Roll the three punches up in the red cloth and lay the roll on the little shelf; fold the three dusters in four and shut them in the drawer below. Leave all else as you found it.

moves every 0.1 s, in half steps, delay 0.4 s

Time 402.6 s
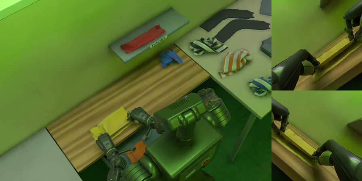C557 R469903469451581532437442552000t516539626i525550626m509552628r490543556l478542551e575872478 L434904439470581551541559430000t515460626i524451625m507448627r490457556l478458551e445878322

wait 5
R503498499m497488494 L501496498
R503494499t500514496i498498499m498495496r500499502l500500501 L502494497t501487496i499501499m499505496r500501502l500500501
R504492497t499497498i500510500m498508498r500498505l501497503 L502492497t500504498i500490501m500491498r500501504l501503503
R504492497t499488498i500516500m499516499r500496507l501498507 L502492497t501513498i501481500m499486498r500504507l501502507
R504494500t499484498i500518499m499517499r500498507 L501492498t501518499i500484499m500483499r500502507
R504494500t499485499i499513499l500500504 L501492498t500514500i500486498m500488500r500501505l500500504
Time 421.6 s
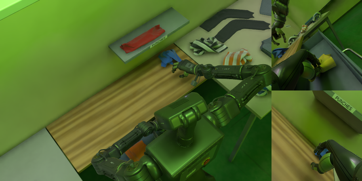C557 R540887533466591526428458555034t515522624i524571626m507572625r490540566l479539560e631819473 L518930460518597515424524440001t516461623i523445625m506445624r490458556l478458551e436871387

L472510477504500497500
L480508482
L488504489
hold
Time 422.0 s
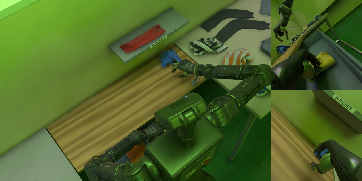C557 R540887533466591526428458555034t515522624i524571626m507572625r490540566l479539560e630819473 L509935453523596518425529440001t516461623i523445625m506445624r490458556l478458551e429868381

hold
hold
hold
L497502496t501486495m500507497
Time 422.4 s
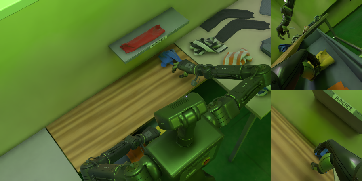C557 R540887533466591526428458555034t515522624i524571626m507572625r490540566l479539560e630819473 L505936450524595520426531441001t516461623i523445625m506445624r490458556l478458551e427866379

L496506495t500495498i499501499m500500499r500501502l500501501
L494504494t499509501i500490500m501489500r500502506l501502505
L494500494t499516502i500485501m501484501l501503506
L493496492t499517502i501485501m500485501l501501506
L493492492t499510501m500493501r500500502
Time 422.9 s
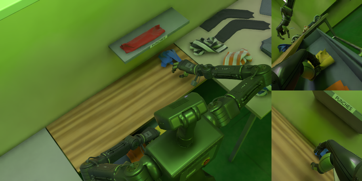C557 R540887533466591526428458555034t515522624i524571626m507572625r490540566l479539560e630819473 L505937450524595519426531441001t516461623i523445625m506445625r490458556l478458551e427866379

Li500497500m500498500r500500502l500500502
Lr500500502
Lr500500502l500500501
Lr500500502
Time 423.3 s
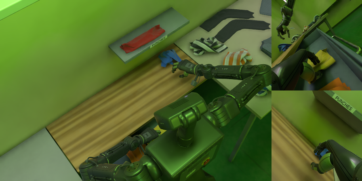C557 R540887533466591526428458555034t515522624i524571626m507572625r490540566l479539560e630819473 L503937449524595519426531441033t515477625i524429626m506429625r490460562l479461558e425865379

Lr500500502
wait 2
L496486495
L492470493
L491458492
L492450491500498500500
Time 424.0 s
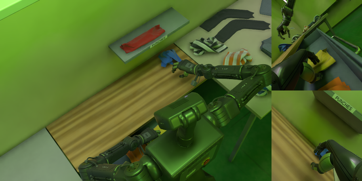C557 R540887533466591526428458555034t515522624i524571626m507572625r490540566l479539560e630819473 L503937448524595519426531441035t515478625i523428626m506429625r490460566l479461560e425865378

L492446491497496501500
L490446490496496503500
L489446491498494503500
L490448494498494503500
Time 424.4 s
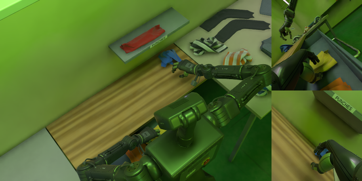C557 R540887533466591526428458555034t515522624i524571626m507572625r490540566l479539560e630819473 L502930447524595519426531441035t515478625i523428626m506429625r490460566l479461560e423863374

L492452493496496503500
L493456496499496502500
L493466496499496502500
L496476495
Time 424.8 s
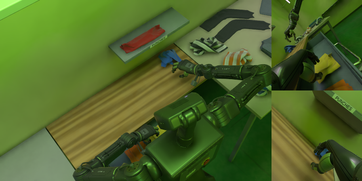C557 R540887533466591526428458555034t515522624i524571626m507572625r490540566l479539560e630819473 L499919446521596519428528437035t515478625i523428626m506429625r490460566l479461560e420862370

L497486496
hold
hold
hold
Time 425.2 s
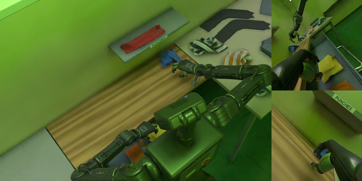C557 R540887533466591526428458555034t515522624i524571626m507572625r490540566l479539560e630819473 L498911445519597518429526435035t515478625i523428626m506429625r490460566l479461560e419860369

R477496480499496497500t500492500i500508500m500508500 L486486497497492498500t500505500i500495500m500495500
R450496458499494497500 L470472497492484493500
R429496439499490497500 L455460495488476489500m500496500
R420498430497488496500 L446454495487472486500
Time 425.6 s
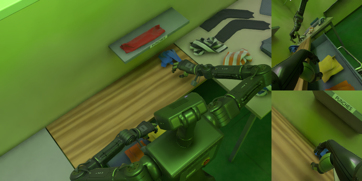C557 R540887533466591526428458555034t515522624i524571626m507572625r490540566l479539560e630819473 L498910445519597518429526435035t515478625i523428626m506429625r490460566l479461560e418860369

R420498425497488496500 L443452495485470487500
R424498427497488496500 L446454495485470487500
R431498431499488497500e464528528 L449456497485470487500
R437500432499488497500 L452460496486470488500
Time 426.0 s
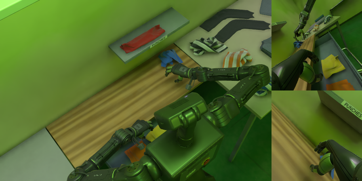C557 R527887522467592522423460551049t515515624i524579626m507580626r490540566l479539560e627823477 L489902445524596514443525422044t515483625i523423626m506424625r490460566l479461560e415856362

R445498435497488496500 L454466497487470486500
R450500438497486496500 L456470496488470484500
R458498444499486497500 L456472496495472481500e493478464
R466500446497486496500 L458476497503472479500e495480456
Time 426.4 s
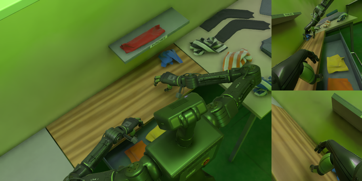C557 R512888508468593518418463544050t515515624i524579626m507580626r490540566l479539560e620830482 L478893444530595509464520409045t515483625i523423626m506423625r490460566l479461560e412850355

R475500447497482494500 L458476497506472478500e500486452
R482502446499474490500 L461478496505474475500
R488504443500470488500 L461478496505474475500
R494504437498468487500 L463480497504472477500
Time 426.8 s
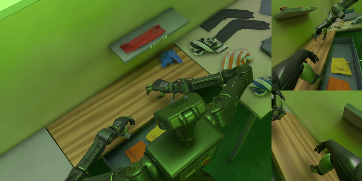C557 R502888495469594514413466536050t515515624i524579626m507580626r490540566l479539560e613834486 L469887444541590513487520403045t515483625i523423626m506423625r490460566l479461560e410846347

R501506434498468487500 L465480497504472477500
R509508434498470487500 L465480497504472477500
R516508435497470489500 L465482497506472478500
R519510437497468489500 L468482496507472476500
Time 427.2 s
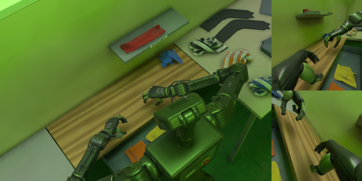C557 R499890483475597507405474517050t515515624i524579626m507580626r490540566l479539560e608834489 L461882444553581525511523403045t515483625i523423626m506423625r490460566l479461560e411844338

R526514446500468488500e491484508 L470484497505472475500
R529514452501468487500 L469484498504472477500
R534518455501468487500 L473486499504474477500
R538526457502468488500 L473486499504474477500
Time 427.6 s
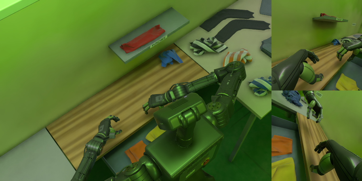C557 R502892469483599500402483495050t515515624i524579626m507580626r490540566l479539560e606833491 L454878444559570540535523409045t515483625i523423626m506423625r490460566l479461560e413843330

R540532461504468489500 L475488500504472477500
R538536464504470489500 L478490499507472476500
R535544471503472490500 L479494500505472475500
R532554479502474492500 L481496501504472477500
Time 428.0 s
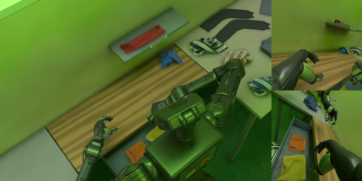C557 R510897459492600499404492472050t515515624i524579626m507580626r490540566l479539560e604830492 L447875444561558554555517418045t515483625i523423626m506423625r490460566l479461560e416847325

R527560488500480496500 L484496500505474480500
R525562493498486499500 L487498499504478481500
R522554498500490500500 L492498502503482486500
R515542502500492500500 L495498502501488489500
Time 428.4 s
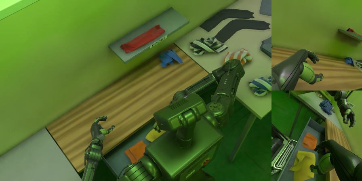C557 R517907453500600501412500452050t515515624i524579626m507580626r490540566l479539560e603832493 L442873445558546568573508432045t515483625i523423626m506423625r490460566l479461560e424857321

R506522501 L497500501500494496500
R502506501 L500498500501498498500
hold
L501498498
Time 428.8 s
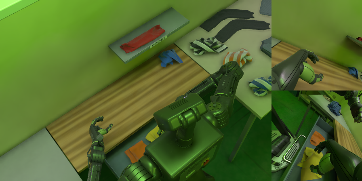C557 R522919453500600500417500445050t515515624i524579626m507580626r490540566l479539560e602835492 L440873446553538576582501443045t515483625i523423626m506423625r490460566l479461560e431865320

R501498498
hold
hold
L503500499
hold
